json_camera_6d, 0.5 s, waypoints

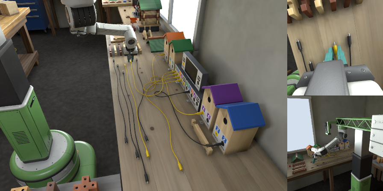R -101 -274 1520, -6 48 87, 99 -9 12, 17. Base. Camera 712, 0 -80 -60
{"arm": {"position": [-0.101, -0.274, 1.520], "rotation": [-0.136, -0.870, 0.474, 0.989, -0.090, 0.118], "gripper": 0.017}, "base": [0.000, 0.000, 0.000]}

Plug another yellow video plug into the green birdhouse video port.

{"arm": {"position": [-0.101, -0.265, 1.526], "rotation": [-0.143, -0.870, 0.473, 0.988, -0.095, 0.124], "gripper": 0.000}, "base": [0.000, 0.000, 0.000]}
